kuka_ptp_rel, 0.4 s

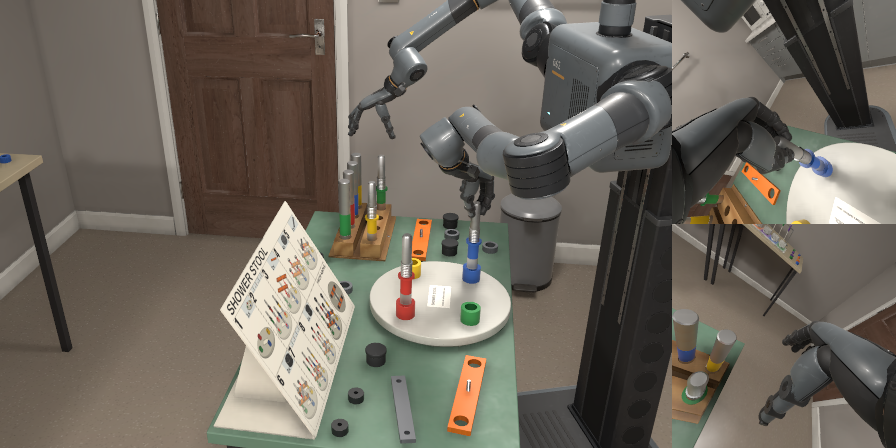R joints 28 120 -61 107 -105 26 -124, 441 -522 236, 0 -1 -100, 87 -50 1, 96, tips 17 -13 122, 29 106 123, 6 107 125, -18 107 121. L joints 70 44 -79 125 110 -63 -65, 298 -37 212, -2 -2 -100, 86 52 -3, 11, tips 16 -35 123, 25 -63 124, 6 -62 124, -14 -43 56. Torso joints 717. Base. Camera 800 1314 916, -12 -88 -46, -99 15 -3

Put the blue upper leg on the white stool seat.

R: PTP_REL {A1 0.01, A2 -0.01, A3 0.01, A4 -0.03, A5 0.06, A6 0.01, A7 -0.07}
L: PTP_REL {A1 -0.24, A2 -0.17, A3 -0.27, A4 -0.20, A5 -0.34, A6 0.14, A7 -0.14}
L: GRIP(0.0)
